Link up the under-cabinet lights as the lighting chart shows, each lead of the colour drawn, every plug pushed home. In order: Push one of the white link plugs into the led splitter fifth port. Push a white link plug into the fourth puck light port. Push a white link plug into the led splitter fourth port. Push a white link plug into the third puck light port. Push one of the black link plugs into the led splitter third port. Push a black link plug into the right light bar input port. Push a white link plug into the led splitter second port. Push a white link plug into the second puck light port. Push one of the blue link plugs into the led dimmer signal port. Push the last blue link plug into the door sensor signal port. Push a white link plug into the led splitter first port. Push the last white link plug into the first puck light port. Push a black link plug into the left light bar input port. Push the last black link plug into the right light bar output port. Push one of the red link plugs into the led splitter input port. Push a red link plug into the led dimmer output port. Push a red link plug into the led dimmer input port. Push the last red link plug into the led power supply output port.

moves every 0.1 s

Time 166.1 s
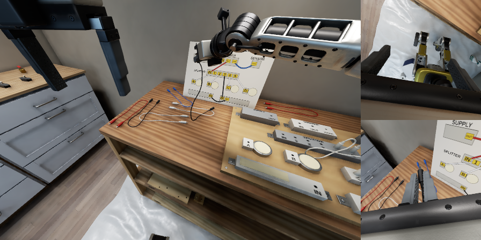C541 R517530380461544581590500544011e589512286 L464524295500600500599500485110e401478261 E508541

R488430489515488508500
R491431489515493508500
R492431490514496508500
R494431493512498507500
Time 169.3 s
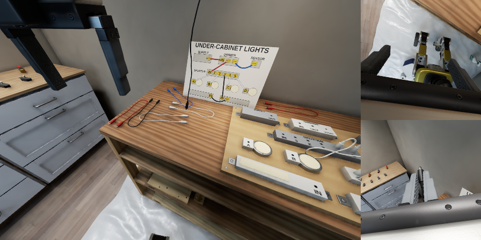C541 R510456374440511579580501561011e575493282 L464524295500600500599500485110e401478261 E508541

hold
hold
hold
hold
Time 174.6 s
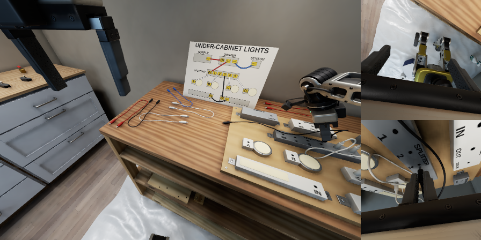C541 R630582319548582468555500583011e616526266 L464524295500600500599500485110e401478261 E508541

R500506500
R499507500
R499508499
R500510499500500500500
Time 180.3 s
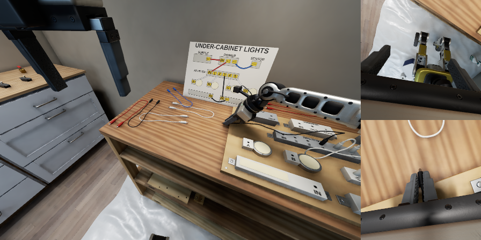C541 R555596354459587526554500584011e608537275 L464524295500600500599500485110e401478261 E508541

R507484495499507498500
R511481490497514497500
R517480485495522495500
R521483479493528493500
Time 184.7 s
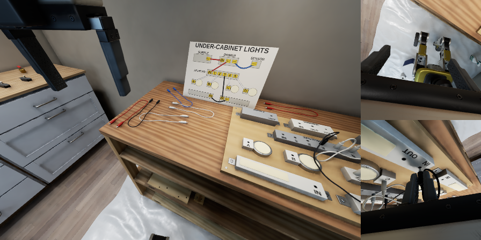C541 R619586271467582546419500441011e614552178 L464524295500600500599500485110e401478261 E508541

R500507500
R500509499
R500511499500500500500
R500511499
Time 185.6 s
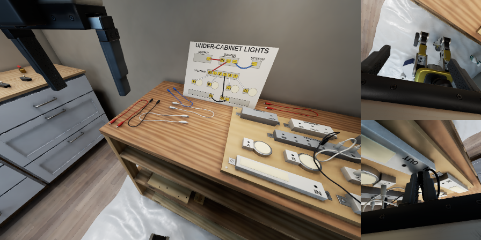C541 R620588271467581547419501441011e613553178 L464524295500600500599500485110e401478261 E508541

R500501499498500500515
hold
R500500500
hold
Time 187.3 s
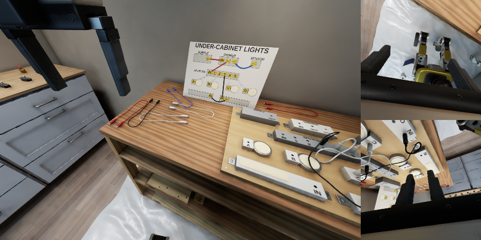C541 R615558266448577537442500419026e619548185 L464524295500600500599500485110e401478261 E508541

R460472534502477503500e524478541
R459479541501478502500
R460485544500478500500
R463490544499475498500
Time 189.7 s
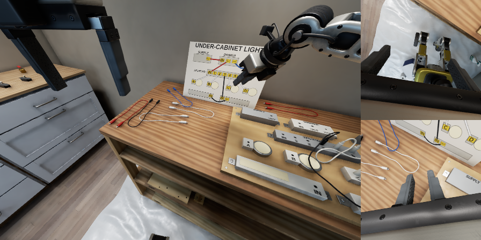C541 R555549361477578559593500537026e610516271 L464524295500600500599500485110e401478261 E508541

R482507539516470509500
R485509537512471509500
R489510533509474508500
R492510524506480507500
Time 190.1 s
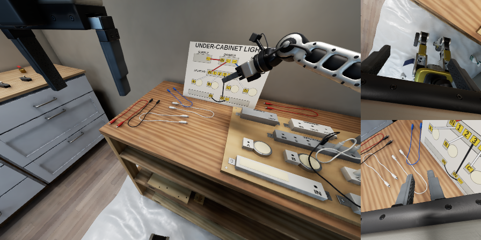C541 R549553376444563554569500572026e603530279 L464524295500600500599500485110e401478261 E508541

R495507514503487504500
R498503507502493502500
hold
hold
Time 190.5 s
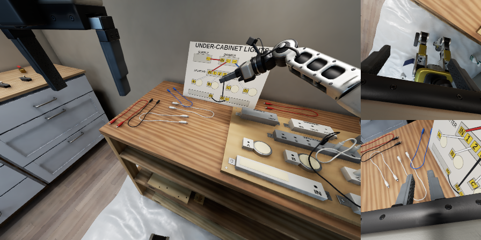C541 R547555380435558548559500581026e597533284 L464524295500600500599500485110e401478261 E508541

hold
B500500503
B500500515
B500500532
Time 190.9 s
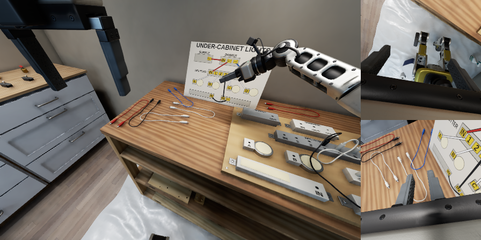C541 R547555381435558548559500580026e597533284 L464524295500600500599500485110e400478261 E508541

R498500500 B500500548
R497500500 L498500500 B500500559
B500500565
B500500565
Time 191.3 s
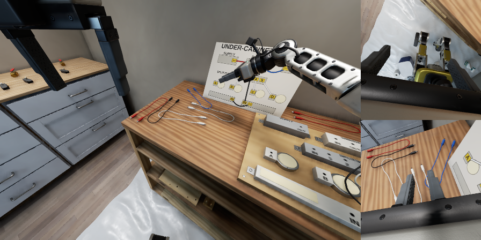C541 R547555380435558548559500580026e597533284 L463524295500600500599500485110e400478261 E508541

R500500500 B500500560
B500500550
R501500500 B500500535
R502500500 L501500500 B500500518
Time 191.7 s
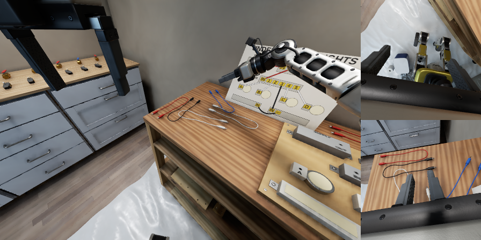C541 R547555381435558548559500580026e597533284 L463524295500600500599500485110e401478261 E509541

hold
R503500500 L502500500
L501500500
hold
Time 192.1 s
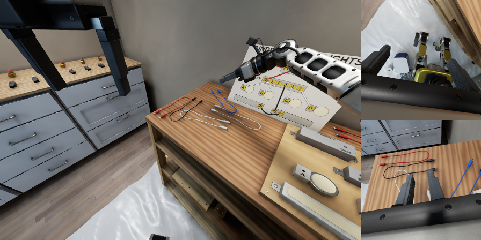C541 R547555381435558548560500580026e597533284 L464524295500600500599500485110e401478261 E508541

hold
R502506498
R505514496
R509527495
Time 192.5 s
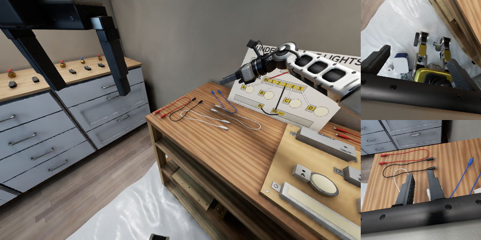C541 R548557380435558548559500580026e599535283 L464524295500600500599500485110e401478261 E508541

R510539494
R510549494
R508554495
R505550496
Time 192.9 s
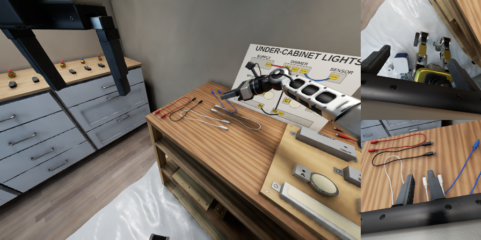C541 R552577377435558548559500580026e601545280 L464524295500600500599500485110e401478261 E508541

R502540498
R500526499
R500516500
R501507500
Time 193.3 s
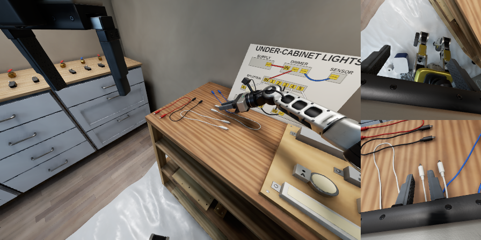C541 R553590377435558548559500580026e600551279 L464524295500600500599500485110e401478261 E508541

hold
hold
hold
hold
R497501502500499500500
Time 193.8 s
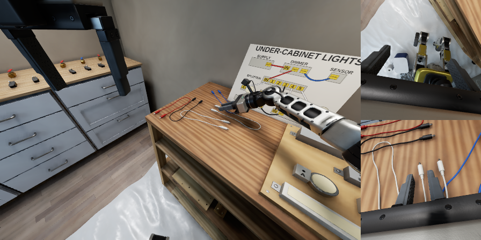C541 R553590377435558548559500580026e600552279 L464524295500600500599500485110e401478261 E508541

R493504505
R487507508500499500500
R485509509500499501500
R488510508500499501500
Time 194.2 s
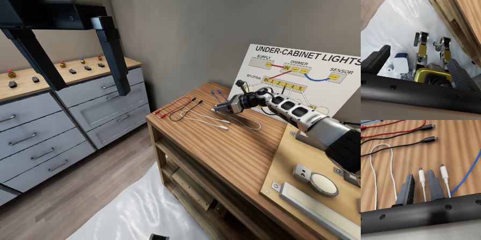C541 R548593380433558547558500582026e594553283 L464524295500600500599500485110e401478261 E508541

R493511505500499500500
R497510502
R499507501
R500504500
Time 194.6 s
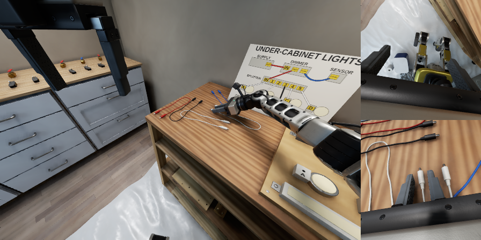C541 R547597381433558547557500582026e590554284 L464524295500600500599500485110e401478261 E508541

hold
hold
hold
R500500500500500500474
hold
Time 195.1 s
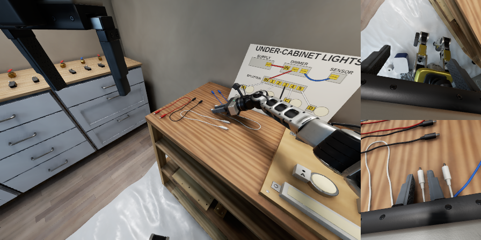C541 R547597381433558547557500582011e590555284 L464524295500600500599500485110e401478261 E508541

hold
hold
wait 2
R500495500
R500488500501501501500
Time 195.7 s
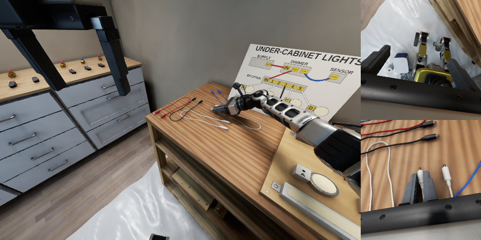C541 R546596381433558547558500582010e590554284 L464524295500600500599500485110e401478261 E508541

R498475501502504502500
R496464501503507504500
R493449502506511507500
R491440502509513510500
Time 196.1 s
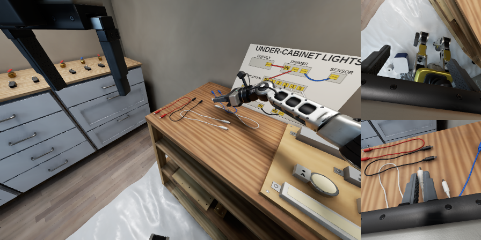C541 R544578382436549559568500574010e598550281 L464524295500600500599500485110e401478261 E508541

R488434502512511512500
R487432503513509513500e514481493
R486431503513506513500e508479498
R486431503512504511500e503480501
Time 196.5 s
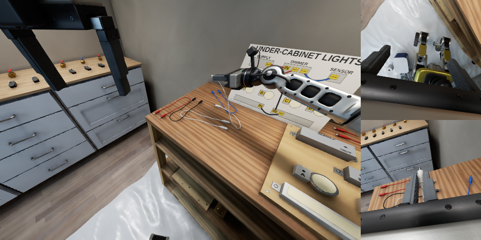C541 R539549383437525574576500565010e605542278 L464524295500600500599500485110e401478261 E508541

R486433502510502509500e498480505
R485433502509500507500e495478506
R486433502507500505500
R488433502505500504500
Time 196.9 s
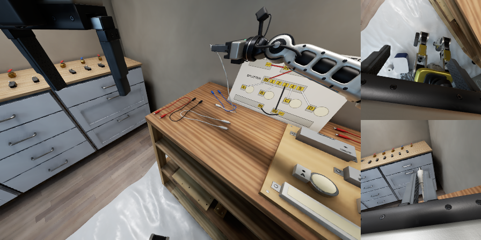C541 R533520384436510576577500564010e603532280 L464524295500600500599500485110e401478261 E508541

R490434501505500505500
R492434501506500505500
R493433500507500506500
R495432499507500506500
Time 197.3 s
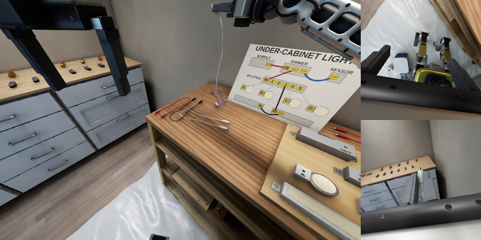C541 R529491384435498576576500565010e598521283 L464524295500600500599500485110e401478261 E508541

R497432499507499506500
R498433499506498505500
R499439499504497503500
R499447498503496502500
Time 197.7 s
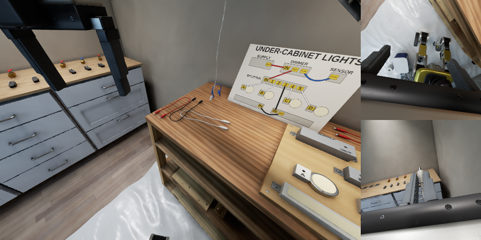C541 R529464383433489573574500568010e588512286 L464524295500600500599500485110e401478261 E508541

R499462498502496502500
R500476499501497501500
R500488500
R500496500
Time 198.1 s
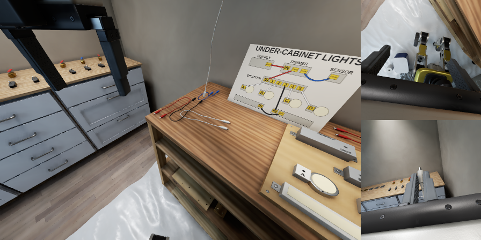C541 R528455383430487570571500570010e579505287 L464524295500600500599500485110e401478261 E508541

hold
hold
hold
hold
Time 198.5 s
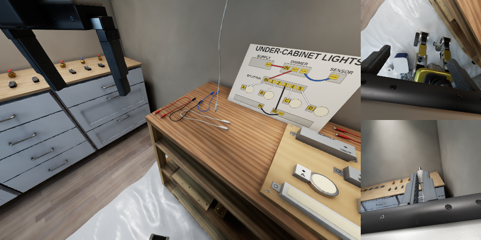C541 R528455383430487571571500570010e579505287 L464524295500600500599500485110e401478261 E508541

hold
hold
hold
hold
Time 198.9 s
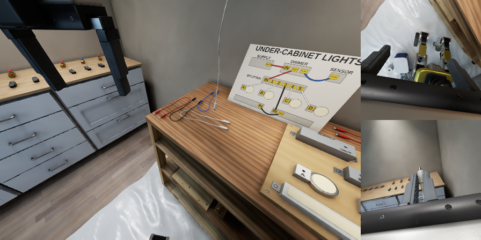C541 R528455383430487571571500570010e579505287 L464524295500600500599500485110e401478261 E508541

hold
hold
hold
hold
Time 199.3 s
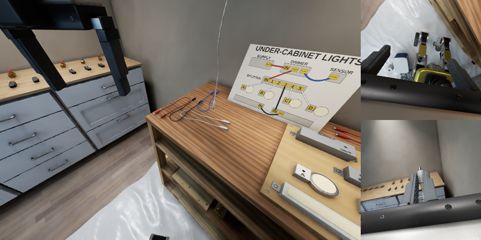C541 R528455383430487571571500570010e579505287 L464524295500600500599500485110e401478261 E508541

hold
hold
hold
hold
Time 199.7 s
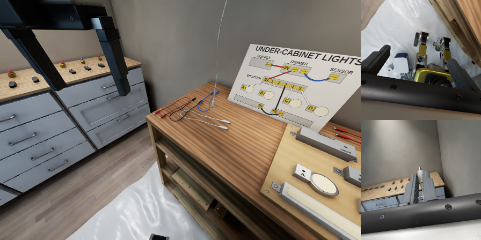C541 R528455383430487571571500570010e579505287 L464524295500600500599500485110e401478261 E508541

hold
hold
hold
hold
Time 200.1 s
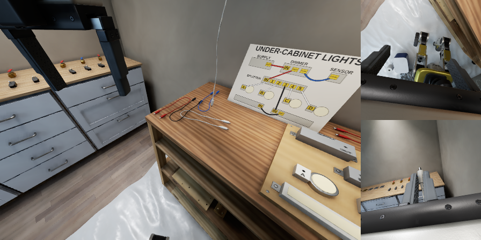C541 R528455383430487571571500570010e579505287 L464524295500600500599500485110e401478261 E508541

hold
hold
hold
hold
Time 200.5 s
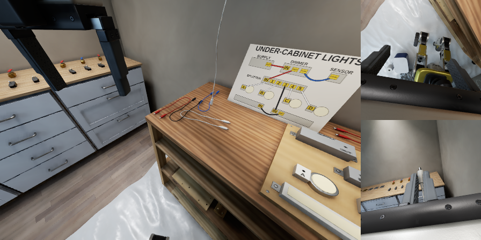C541 R528455383430487571571500570010e579505287 L464524295500600500599500485110e401478261 E508541

hold
hold
hold
hold
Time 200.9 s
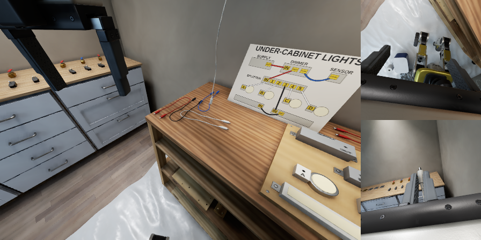C541 R528455383430487571571500570010e579505287 L464524295500600500599500485110e401478261 E508541

hold
hold
hold
hold
